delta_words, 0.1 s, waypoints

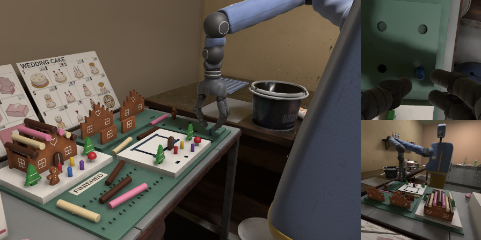R 130 428 1091, 3 100 -3, 88 -4 -47, 22, tips 0 -23 177, 15 22 178, -15 21 178. Camera 503, 1 36 93, 100 -4 0

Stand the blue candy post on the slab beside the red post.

R left 1 up 1 away 1t500500500i500500500m500500500
